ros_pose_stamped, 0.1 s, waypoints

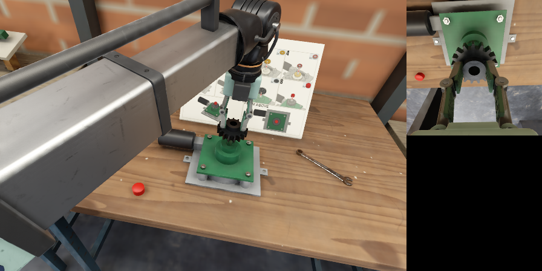R 774 31 166, 0 0 -100, 52 -86 0, 36. Base. Camera 384 -172 512, 59 44 -68, 64 -76 6
pose: {position: {x: 0.7742, y: 0.0311, z: 0.1656}, orientation: {x: 0.964, y: 0.267, z: -0.001, w: 0.000}}
gripper: {position: 0.0356}
base: {forward: 0.0000, left: 0.0000, turn_left: 0.000}

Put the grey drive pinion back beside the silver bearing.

pose: {position: {x: 0.7742, y: 0.0311, z: 0.1456}, orientation: {x: 0.964, y: 0.267, z: 0.001, w: 0.001}}
gripper: {position: 0.0000}
base: {forward: -0.0001, left: 0.0002, turn_left: 0.001}
